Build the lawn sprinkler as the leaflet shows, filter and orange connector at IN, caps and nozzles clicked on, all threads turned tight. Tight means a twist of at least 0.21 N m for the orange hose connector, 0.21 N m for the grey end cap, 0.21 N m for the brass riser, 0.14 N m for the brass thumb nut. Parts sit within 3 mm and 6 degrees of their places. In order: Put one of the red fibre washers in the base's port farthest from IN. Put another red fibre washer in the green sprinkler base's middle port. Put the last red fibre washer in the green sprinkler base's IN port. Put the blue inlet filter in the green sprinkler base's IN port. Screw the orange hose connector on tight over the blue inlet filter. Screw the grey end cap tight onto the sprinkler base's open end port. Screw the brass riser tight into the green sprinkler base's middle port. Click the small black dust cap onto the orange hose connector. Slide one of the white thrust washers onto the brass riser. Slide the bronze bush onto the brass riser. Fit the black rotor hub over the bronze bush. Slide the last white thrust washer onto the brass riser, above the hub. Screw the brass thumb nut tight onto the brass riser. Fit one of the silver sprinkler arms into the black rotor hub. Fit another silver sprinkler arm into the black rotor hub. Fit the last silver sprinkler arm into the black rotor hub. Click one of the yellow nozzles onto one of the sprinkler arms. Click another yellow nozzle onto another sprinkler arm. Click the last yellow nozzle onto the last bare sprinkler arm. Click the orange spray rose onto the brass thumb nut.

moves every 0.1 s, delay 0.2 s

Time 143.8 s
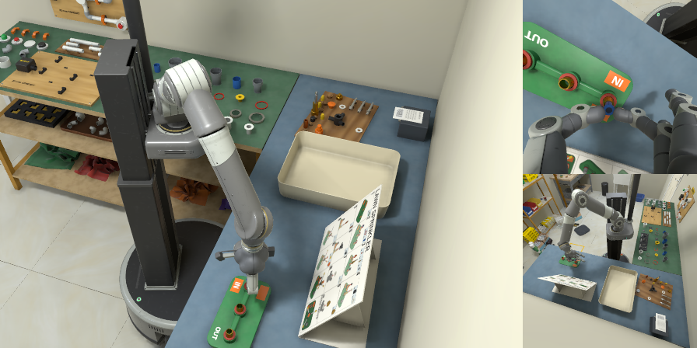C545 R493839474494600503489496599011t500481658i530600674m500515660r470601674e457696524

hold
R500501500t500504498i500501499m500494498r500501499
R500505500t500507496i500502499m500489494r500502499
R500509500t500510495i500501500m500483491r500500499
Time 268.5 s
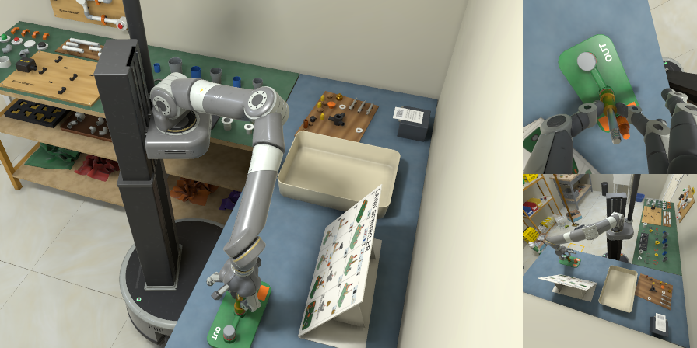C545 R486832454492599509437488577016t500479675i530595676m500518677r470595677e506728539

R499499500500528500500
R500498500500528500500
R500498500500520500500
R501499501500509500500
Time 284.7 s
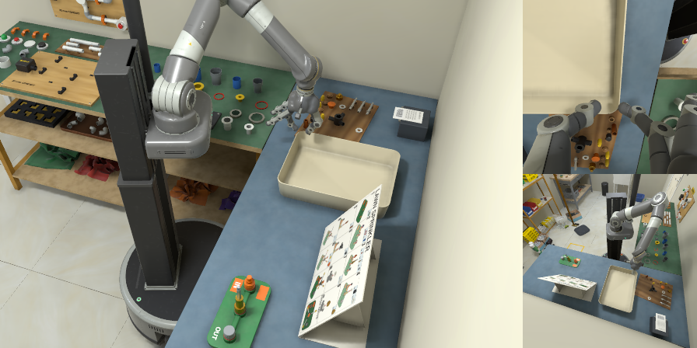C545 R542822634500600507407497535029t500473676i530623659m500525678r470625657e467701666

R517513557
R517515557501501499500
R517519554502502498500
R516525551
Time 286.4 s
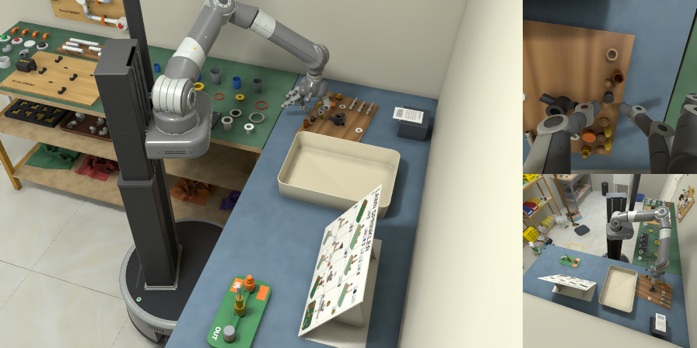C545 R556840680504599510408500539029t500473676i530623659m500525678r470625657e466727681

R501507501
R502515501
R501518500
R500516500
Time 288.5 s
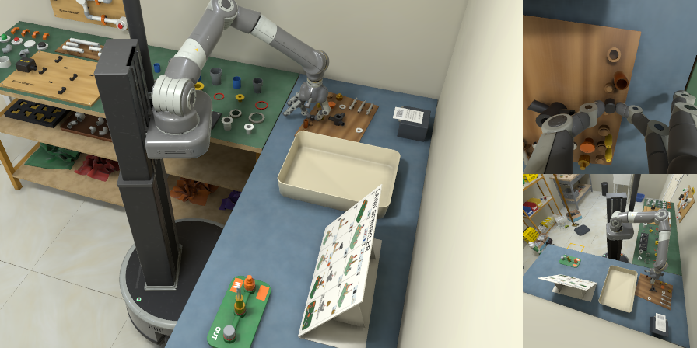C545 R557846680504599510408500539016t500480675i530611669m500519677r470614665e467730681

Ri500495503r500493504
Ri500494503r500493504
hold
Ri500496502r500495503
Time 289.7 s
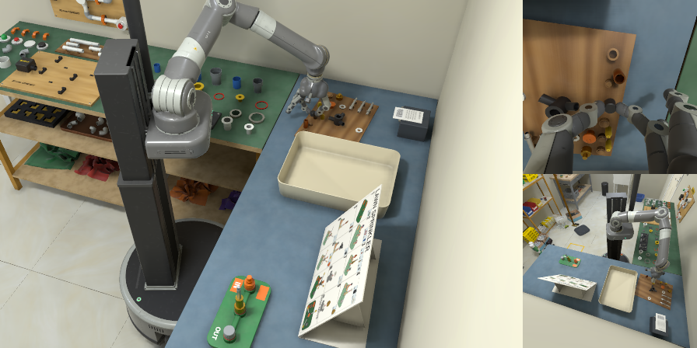C545 R556841680504599510408500539015t500480675i530598676m500519678r470597676e466727680

R498485492e495492499
R493477476
R488472459i500497501
R485474448
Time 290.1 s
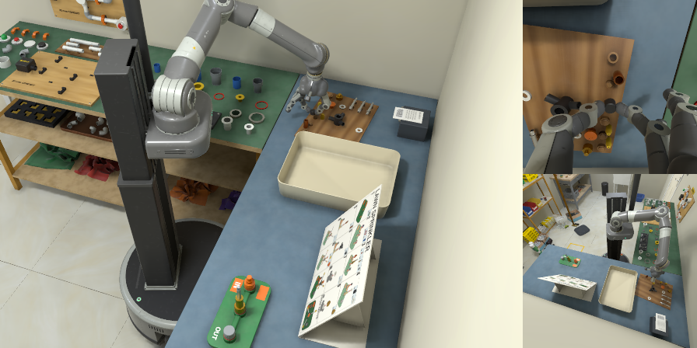C545 R556837677504599510408500539015t500480675i530597675m500519678r470595676e465726680

R484478444
R483483443
R483485442
R483487441
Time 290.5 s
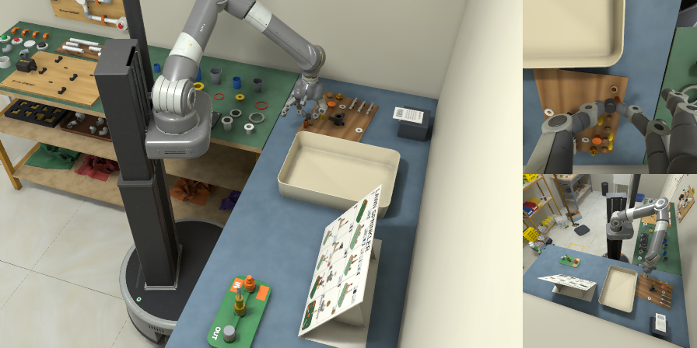C545 R549826655504599510408500539015t500480675i530595676m500519678r470595677e463711674

R484488441
R483490441
R483490441
R483491441499499500500
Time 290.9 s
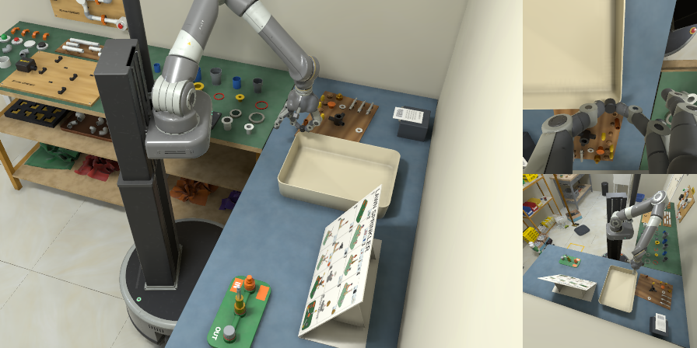C545 R541821629504599510408500539015t500480675i530595676m500519678r470595677e466700665

R483492440499498501500
R483494440499496501500
R483494440499494501500
R483494441499494501500
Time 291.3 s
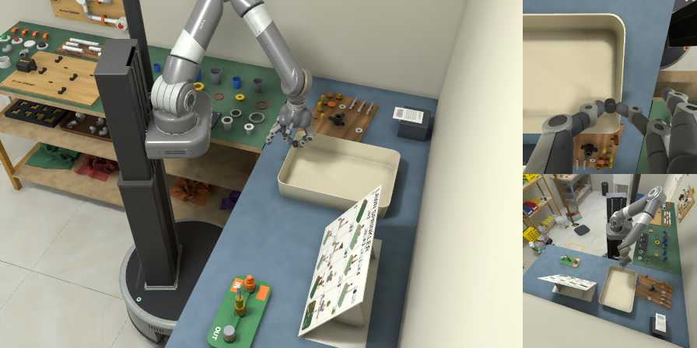C545 R533817603504599510407500537015t500480675i530595676m500519678r470595677e472691654

R483495441499494500500
R483496441499494500500
R483496441499494501500
R483497441499494501500
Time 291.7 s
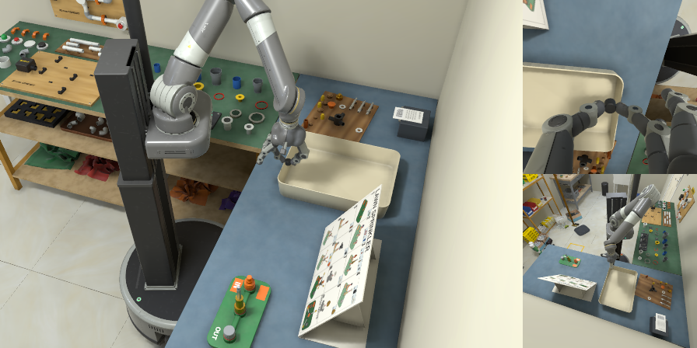C545 R525815577503599510404500527015t500480675i530595676m500519678r470595677e481685637

R483498440499494501500
R484498440500494500500
R483499441500494500500
R483500441499494500500
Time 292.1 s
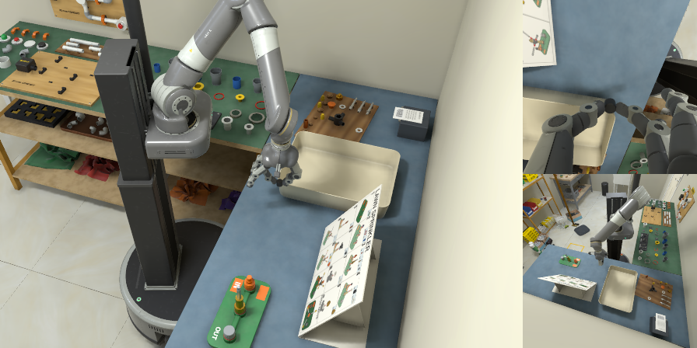C545 R517813551501599510402499518015t500480675i530595676m500519678r470595677e490683619

R483500441499494500500
R483501441499494500500
R483503441499494501500
R483504441499494501500
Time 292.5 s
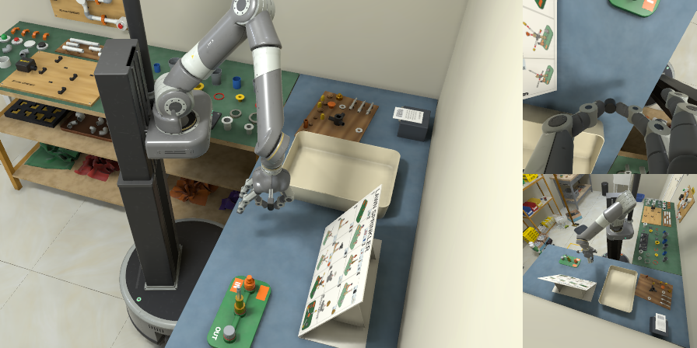C545 R509813524500599511400499508015t500480675i530595676m500519678r470595677e497685598

R483506441500494500500
R482508441500494500500
R483511442499494500500
R484517446499494500500
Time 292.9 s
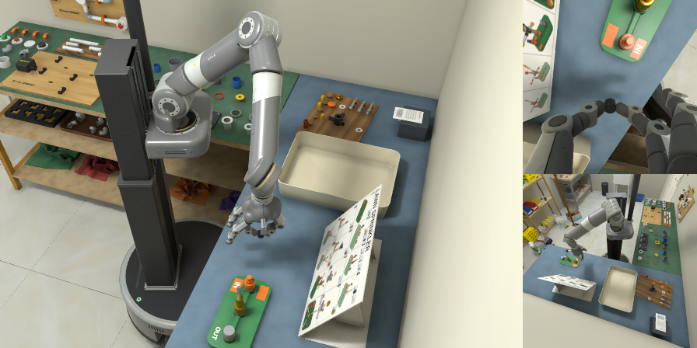C545 R501816498498599511400498498015t500480675i530595676m500519678r470595677e501692576

R486521453499494499500
R491520469499496499500
R497516486
R501509497
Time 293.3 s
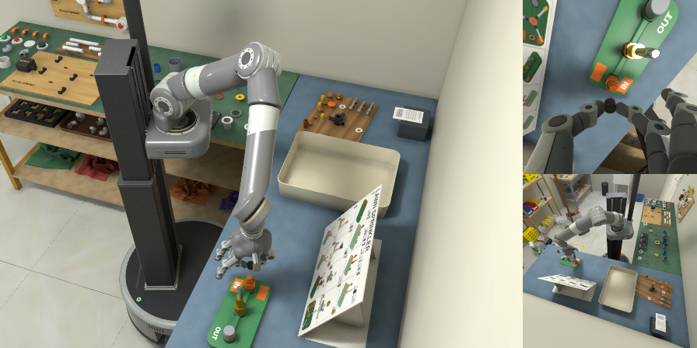C545 R494824476497599511401498489015t500480675i530595676m500519678r470595677e502702554

R501502501499499500500
hold
hold
hold
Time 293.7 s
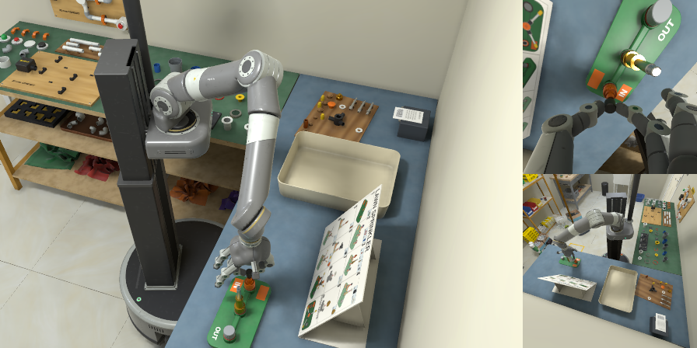C545 R493827474497599511401498488015t500480675i530595676m500519678r470595677e502706550

R501500500
R501500500
hold
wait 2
R500503500
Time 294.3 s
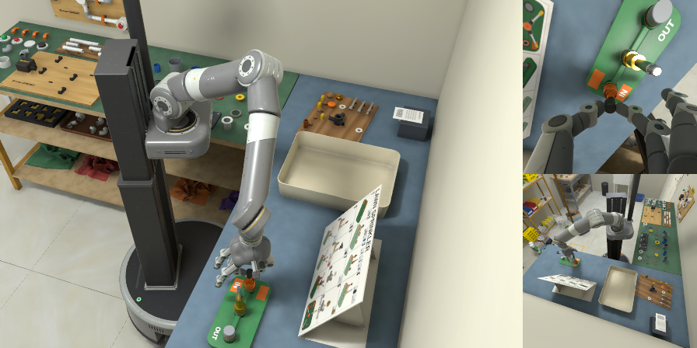C545 R494827474497599510401498488015t500480675i530595676m500519678r470595677e502706550

R499506500
R499508500500501499500
R499509500
R499510500500500500500
R500510500
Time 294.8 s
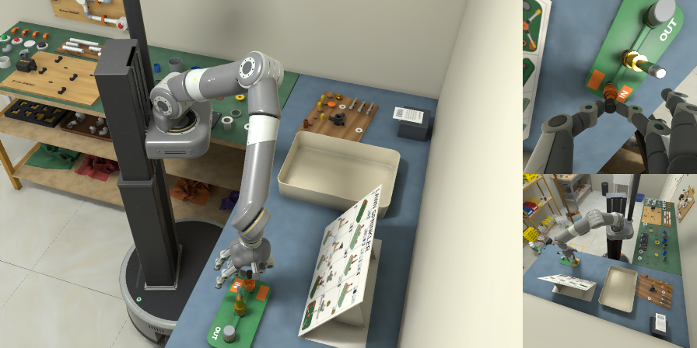C545 R494829474497599510401499488015t500480675i530595676m500519678r470595677e502707549

R500506500
R500502500
hold
hold
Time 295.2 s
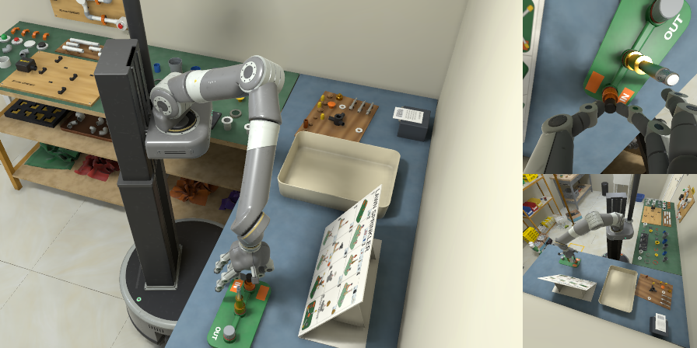C545 R493833474497599510401499488015t500480675i530595676m500519677r470595677e503709548

R500503500t500516494i500502499m500473488r500502499
R500506500t500526487i500503499m500459476r500503498
R500508500t500532483i500502499m500452469r500502499
R500511500
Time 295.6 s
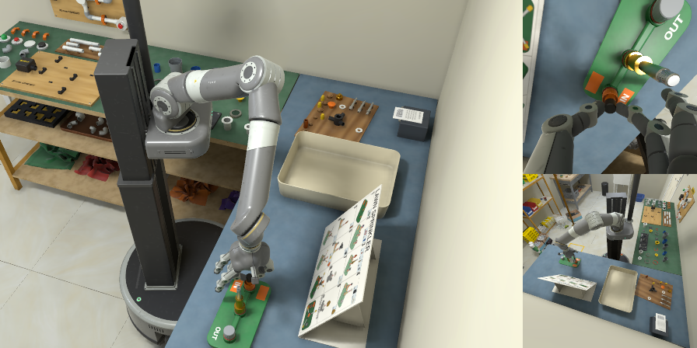C545 R493833474497599510401499488015t500480675i530595676m500519677r470595677e503709548

R500513501i500498501m500452470r500499501
R500513500t500532483m500452471r500498501
R500514500
hold
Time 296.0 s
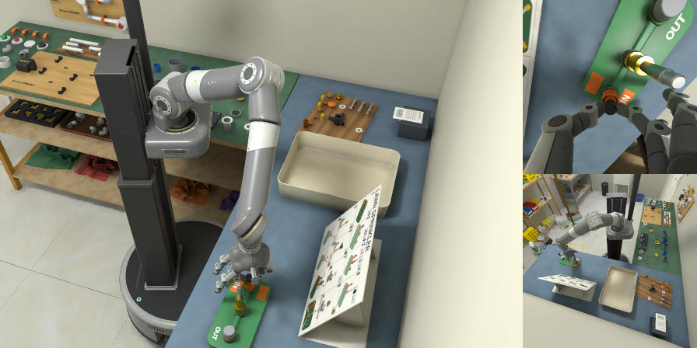C545 R493834474498599510401499488014t500481674i530596675m500518676r470597676e503710548

hold
R500509500
R500504500
R500500500
R500497500
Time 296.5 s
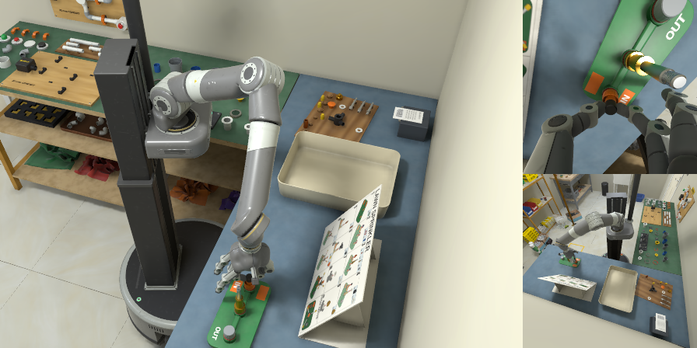C545 R493834474497599510401499488014t500482674i530595676m500519676r470595676e503710548

R500497500
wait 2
Rt500517493m500473488
Rt500500499m500499500
Rt500499500m500501500
Rt500498500m500502500
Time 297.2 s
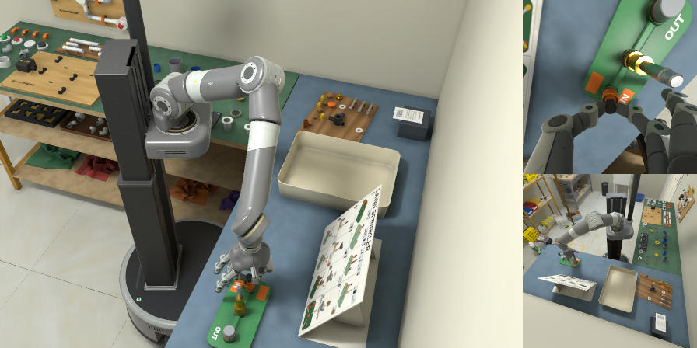C545 R493834474497599510401498488014t500481675i530595676m500519677r470595676e503709548

Rt500497500m500502500
hold
Rm500501499
hold
Rt500499500i500510495m500501500r500510495
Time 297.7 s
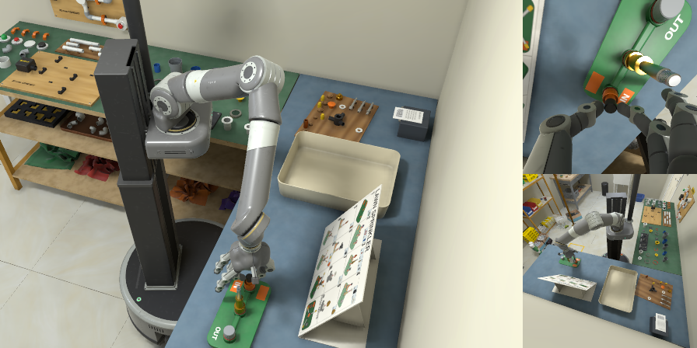C545 R494833474497599510401499488022t500477675i530595676m500522678r470595676e503709548

Rt500498501i500519490m500502501r500517491
Rt500497501i500523486r500519489
Rr500516489
R500496500r500512490
R500490500i500505496r500510492
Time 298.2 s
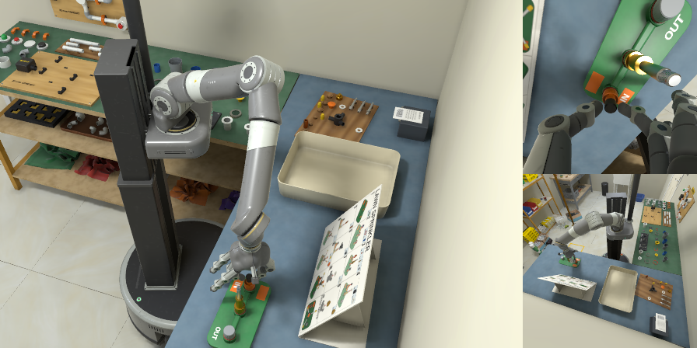C545 R493833474497599510401499488025t500475676i530612667m500524678r470609669e503709548

R500487509t500499500m500501500r500507494
R501489526i500505496r500505496
R502491532i500505496
R501490526i500504496
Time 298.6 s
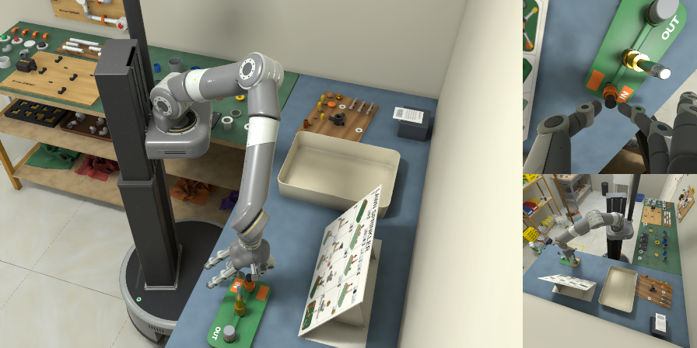C545 R494830475498599510401499488027t500474676i530619662m500524678r470623659e502706550

R500493515
R500497505i500504496
hold
hold
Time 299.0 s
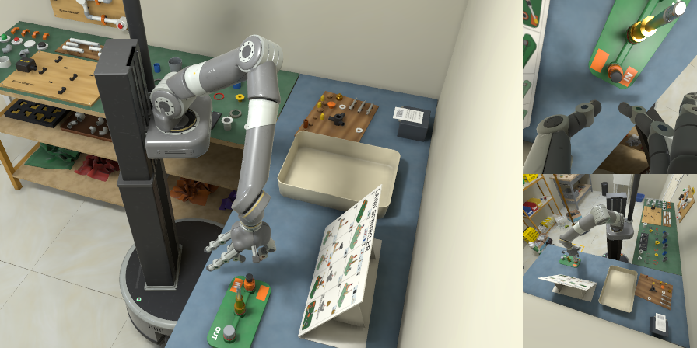C545 R494826486498599510401499488029t500473676i530621660m500525678r470625657e502699559

hold
hold
Ri500505496
R499500500
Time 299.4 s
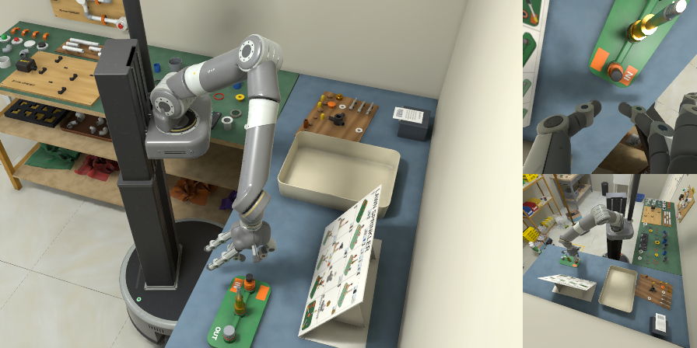C545 R494826486497599510401499488029t500473676i530621660m500525678r470625657e502699559

Ri500503497
hold
hold
Rt500496501m500503501
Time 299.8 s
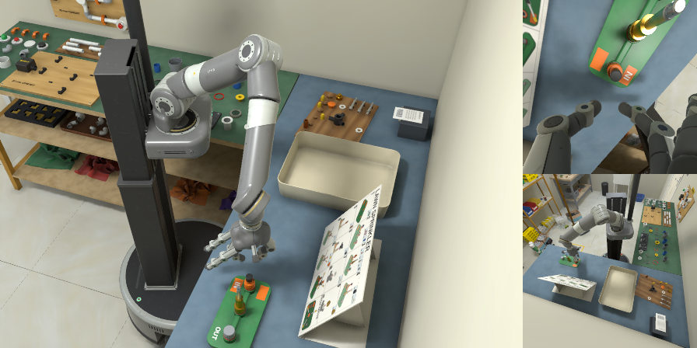C545 R494826486497599510401499488029t500473676i530625657m500525678r470625657e502699559

Rt500481506m500519505
Rt500457506m500542505
Rt500442500m500556500
Rm500548495
Rm500529494
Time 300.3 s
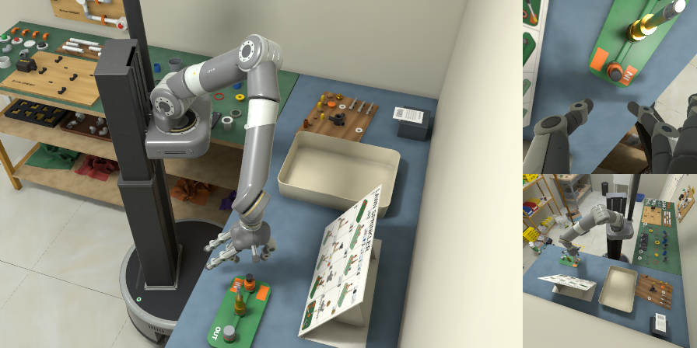C545 R494826486497599510401499488079t500450682i530625657m500552684r470625657e502699559

Rt500484495
hold
Rt500494498
R501496502t500505499m500492500
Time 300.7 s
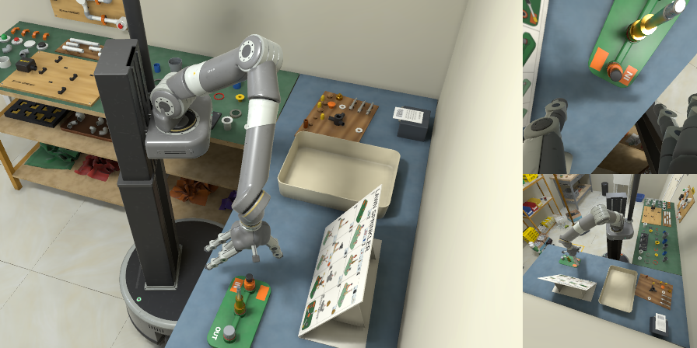C545 R494826486497599510401499488152t500411677i530625657m500589678r470625657e502699559

R502490504500499500500t500510499m500488500
R508483514t500510499
R518479531500498500500t500509499m500490499
R526480544499497500500t500508500m500489500
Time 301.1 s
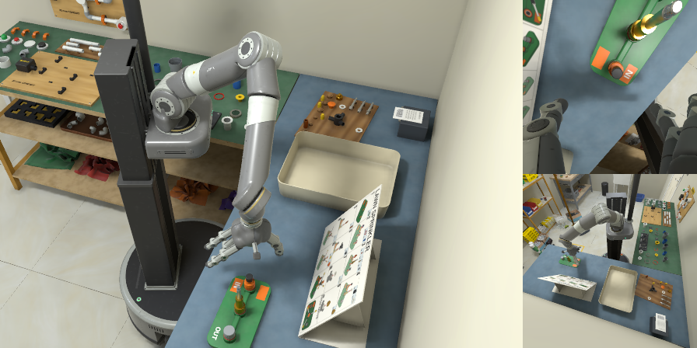C545 R495823488497599510401499488141t500416677i530625656m500580679r470625657e501698561

R530484550499497500500t500508500m500489500
R531489552500497500500t500507500m500488500
R531493552500497500500t500507500m500489500
R531495552499497500500t500507500m500489500
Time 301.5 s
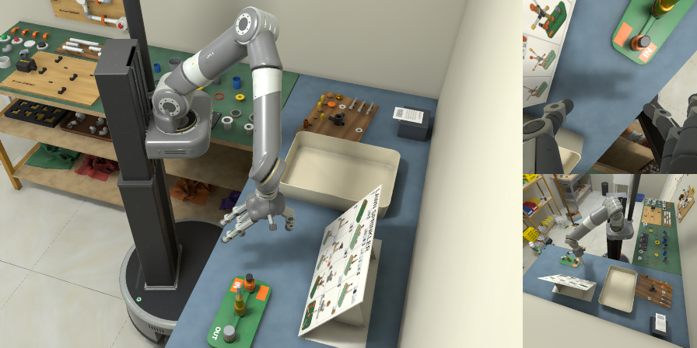C545 R507815507498600508401499484119t500425676i530625656m500568678r470625657e500689578

R531496553500497500500t500507500m500488500
R531497553500497500500t500508500m500488500e494498540
R532498552500497500500t500509499m500488497
R532500552500497500500t500509499m500488491
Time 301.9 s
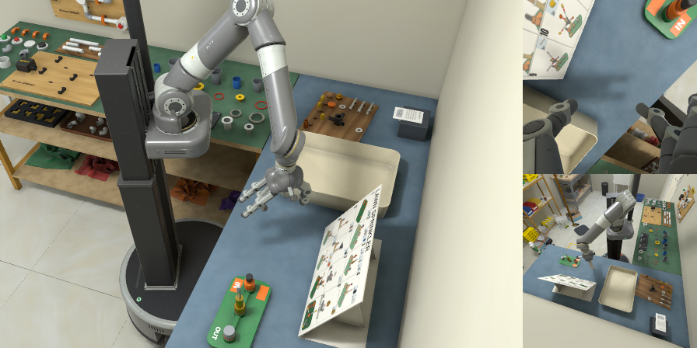C545 R521813530497600507402499480099t500433676i530625656m500554678r470625657e496684597

R532501552500497500500t500510500m500488486
R531501552499497500500t500510500m500488485
R531501552499497499500t500510500m500489490
R531503553500497499500t500511495m500490495
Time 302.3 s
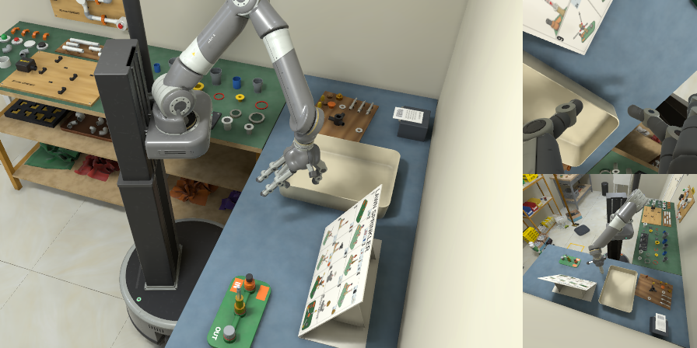C545 R535813553497600506403498475073t500442676i530625656m500538668r470625657e494685614

R531503552500497500500t500512490m500492499
R532504552500497500500t500512485
R532505552500497499500t500512486m500497500
R531505552500497499500t500510490
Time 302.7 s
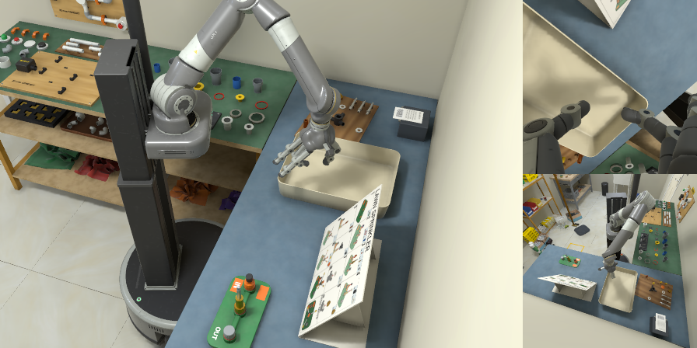C545 R549814576497600504404498471047t500456670i530625656m500527660r470625657e492688628

R531505552499497499500t500508495
R531506552499497500500t500506499
R531508552500497500500t500505501
R531509551500497499500t500499501i500499501m500497499r500499501
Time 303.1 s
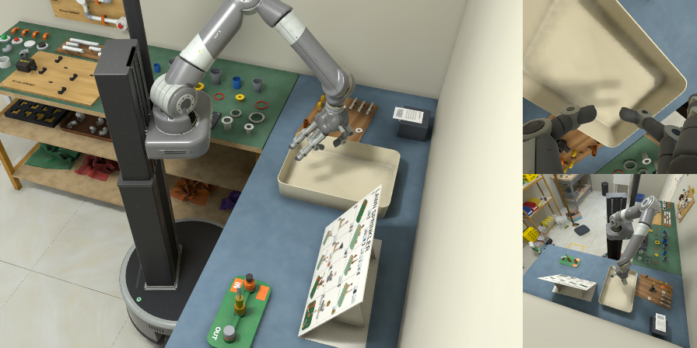C545 R563816599497600502406498467033t500468657i530625656m500525660r470625657e492695639

R531509551500497499500t500503500m500500499
R531509552500497499500
R532511551499497499500t500503500m500501500
R531512550500497499500
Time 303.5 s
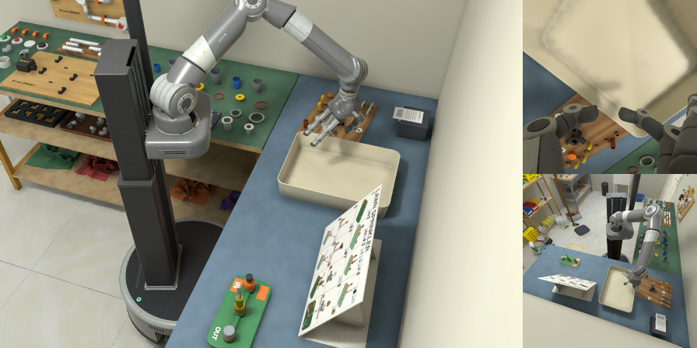C545 R577820622496600501407497463030t500471658i530624657m500524660r470624657e495706648

R530514550500497499500i500501500r500501499
R531517549500497499500
R530520548500497499500
R527527543500498499500
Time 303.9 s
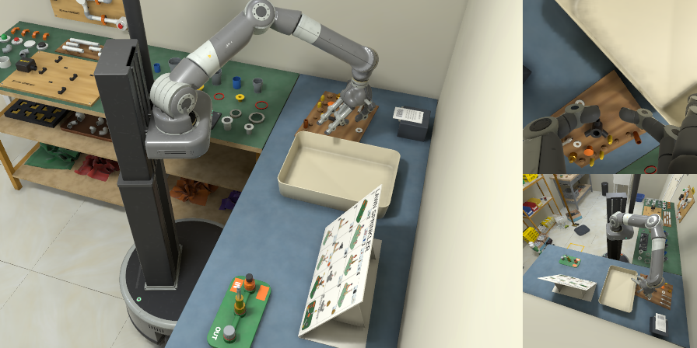C545 R591826645496600499409496459029t500473658i530625657m500525660r470624657e500720653

R522536533500498499500
R515537521501498499500
R507528508
R502516500
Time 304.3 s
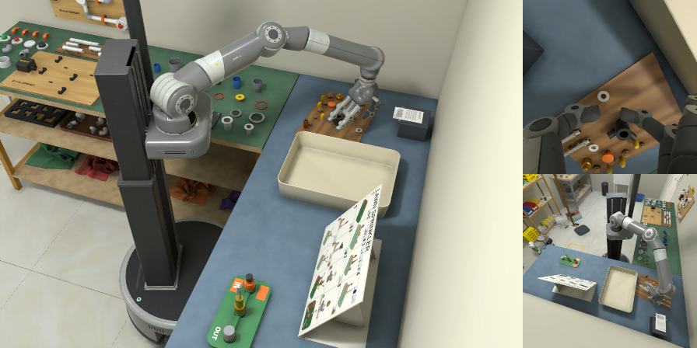C545 R602839662496600497411495455028t500473658i530624658m500525660r470625657e509741651

hold
hold
hold
hold
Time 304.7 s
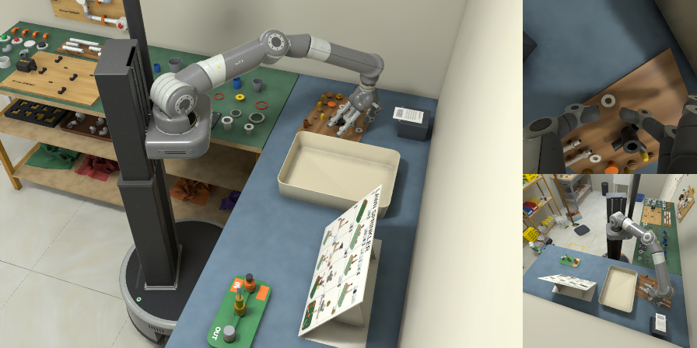C545 R603845663496600499411496455028t500473658i530624658m500525660r470625657e512747650

hold
R501506499
R501513498
R500518498
R500517500
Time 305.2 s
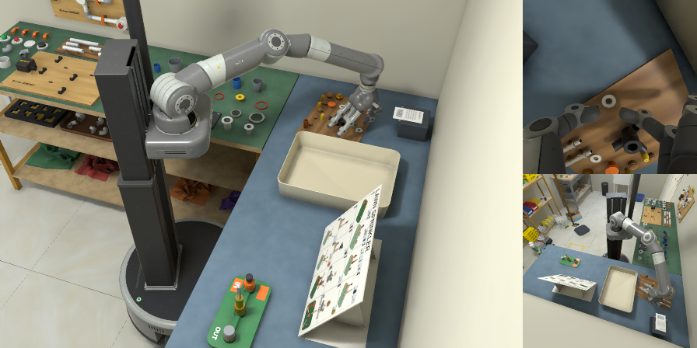C545 R603846663497600499411497455028t500473658i530624658m500525660r470625656e512748650

R500511500
R500505499
hold
hold
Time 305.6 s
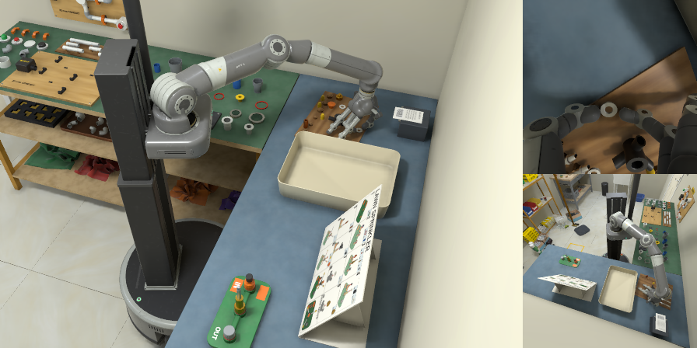C545 R603853663497600499411496455028t500473658i530624658m500525660r470625656e513752649

hold
Rt500505500m500495500
hold
hold
Rt500503500m500495500
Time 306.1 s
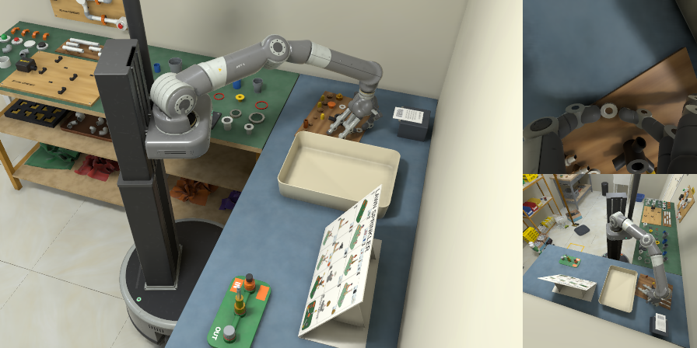C545 R603853663497600499411497455025t500475658i530624658m500523660r470625656e513752649

Rt500498500m500499500
R500501500t500500499i500499501m500496498r500496504
Rt500501498i500494505m500495497r500493506
Rt500503499i500491507m500495498r500493506
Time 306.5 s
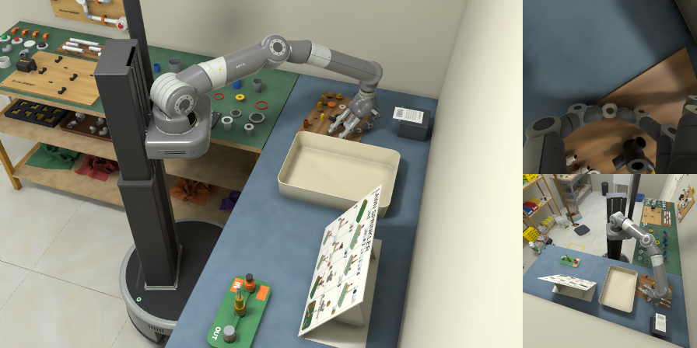C545 R603853663497600499411497455020t500477658i530624658m500520660r470625657e513752649

R500499500t500503499i500491507r500492506
R500498500i500492506r500492506
R500495500i500492505r500492506
R500492500i500492505r500492505
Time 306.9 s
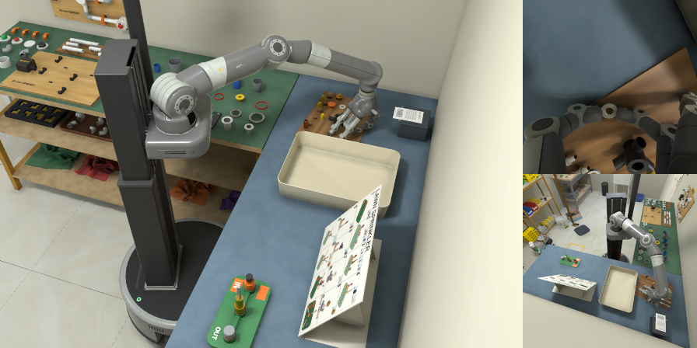C545 R603853663497600499411497455020t500476658i530615665m500520660r470617664e513752649

R500488500i500493504r500492505
R500485499i500493504r500494504
R500486499i500493504r500493504
hold
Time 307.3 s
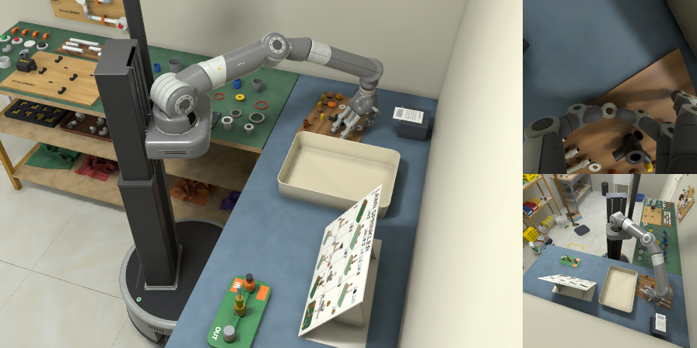C545 R603849663497600499411497455020t500476658i530606670m500520660r470607670e512750649

Rr500497501
Rr500497501
hold
R499494500
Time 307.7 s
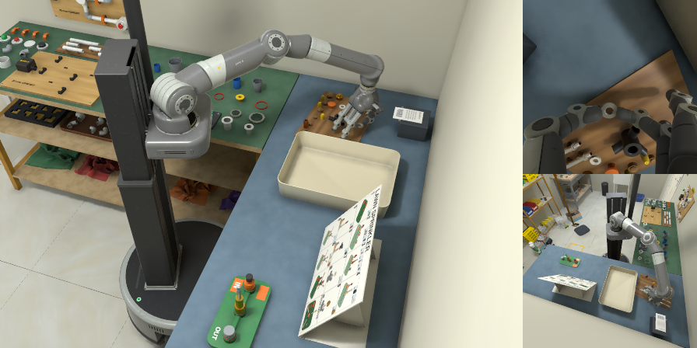C545 R603846663497600499411497455020t500476658i530601674m500520660r470601673e512747650

R500484500
R497470495
R492458485e487467508
R485456472499499500500e482457508
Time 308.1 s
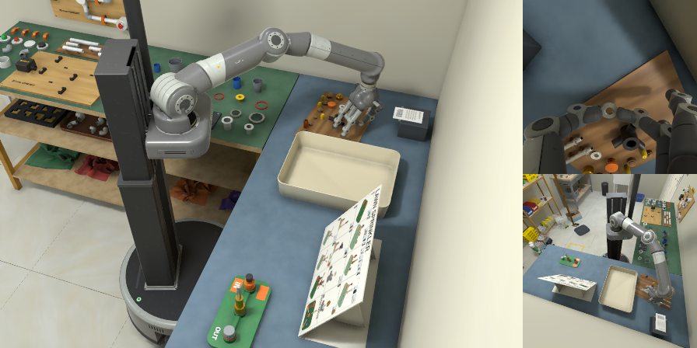C545 R603841662497600499411497455020t500476658i530600674m500520660r470600674e511745650

R478464459e481453503
R473472451500498501500e481454499
R471477447
R471480446499499501500
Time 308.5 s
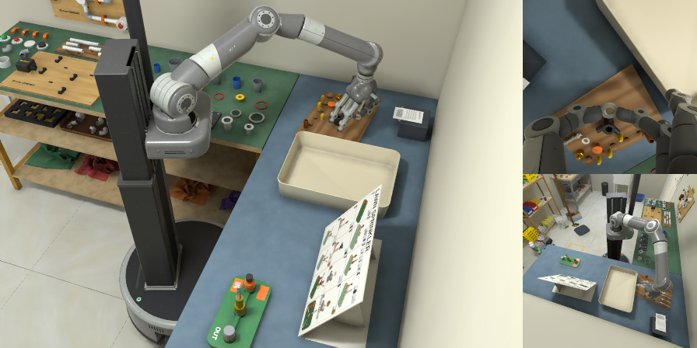C545 R595825649498600499411497454020t500476658i530600674m500520660r470600674e504727653

R471483446499499501500
R471485445499499501500
R470486444499499501500
R470487444499498501500
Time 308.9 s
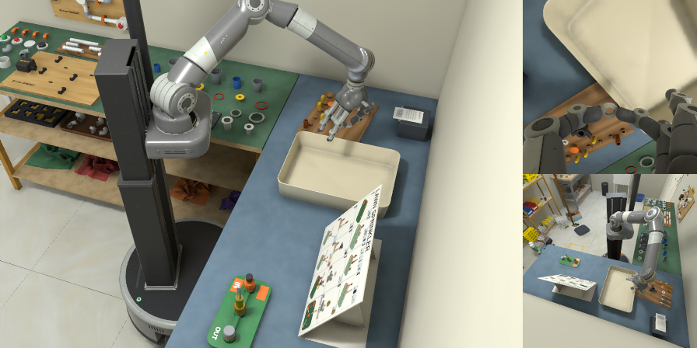C545 R582816625498600499412498452020t500476658i530600674m500520660r470600674e497709649

R471488444
R471489444500499501500
R470490444500499501500
R470490444499499501500
